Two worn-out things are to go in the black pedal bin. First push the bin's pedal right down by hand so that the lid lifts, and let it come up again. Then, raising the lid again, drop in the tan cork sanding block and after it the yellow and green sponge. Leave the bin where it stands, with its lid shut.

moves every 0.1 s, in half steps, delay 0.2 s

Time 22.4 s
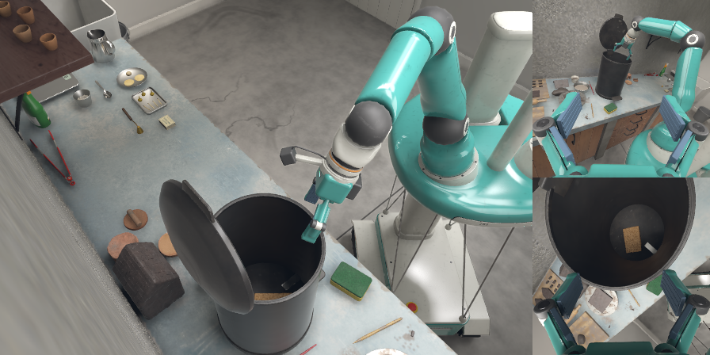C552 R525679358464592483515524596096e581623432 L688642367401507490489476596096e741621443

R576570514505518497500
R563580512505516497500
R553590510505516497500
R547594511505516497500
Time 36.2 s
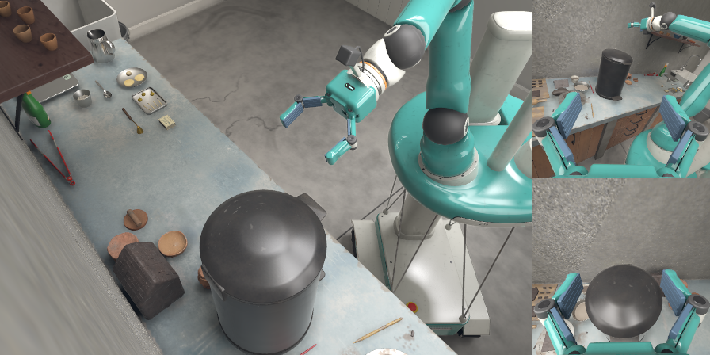C552 R515633365428534440436500577096e596620461 L688642367401507490489476596096e741621443

hold
hold
hold
hold
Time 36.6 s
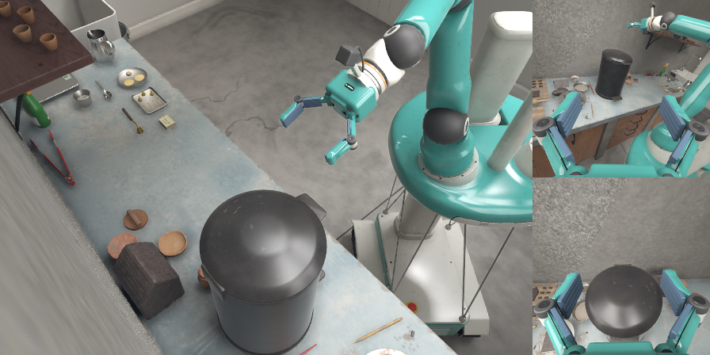C552 R515633365428534440436500577096e596620460 L688642367401507490489476596096e741621443

hold
hold
hold
hold
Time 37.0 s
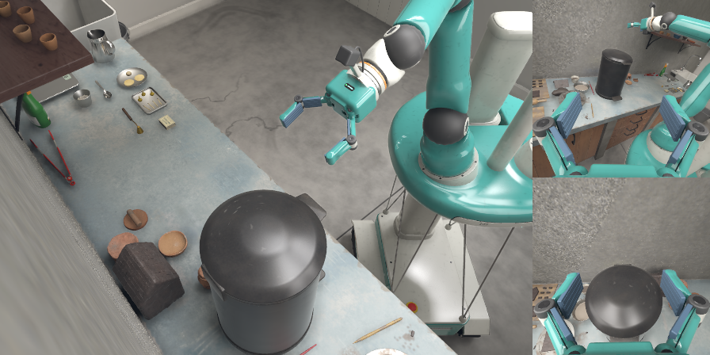C552 R515633365428534440436500577096e596620460 L688642367401507490489476596096e741621443

done
